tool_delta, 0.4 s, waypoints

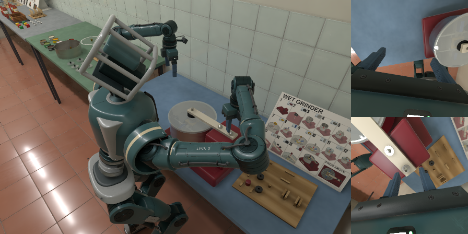R 219 672 712, 0 100 0, 96 0 27, 45. L -46 597 1086, -1 100 0, 31 0 -95, 110. Base. Camera 952, -2 65 76, 100 4 0

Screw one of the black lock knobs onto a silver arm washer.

R459553520500500475500 L500500500
